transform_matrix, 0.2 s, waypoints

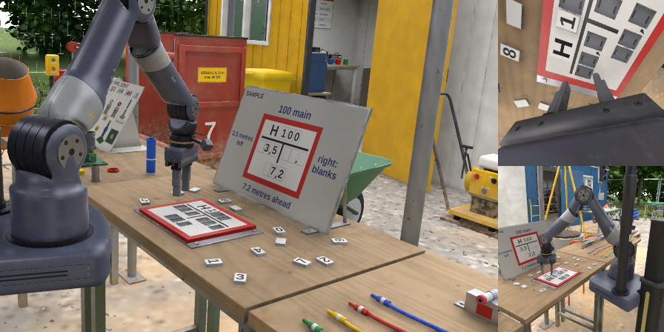R 392 311 62, 1 0 -100, -61 -79 0, 45. Base. Camera 70 -1060 486, 34 91 -24, 94 -34 6
matrix: 0.789 -0.614 0.006 0.392 -0.614 -0.789 -0.002 0.311 0.006 -0.002 -1.000 0.062; gripper: 0.045
base: 0.000 0.000 0.000

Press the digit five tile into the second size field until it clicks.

matrix: 0.949 -0.317 0.000 0.352 -0.317 -0.948 0.005 0.347 -0.002 -0.005 -1.000 0.062
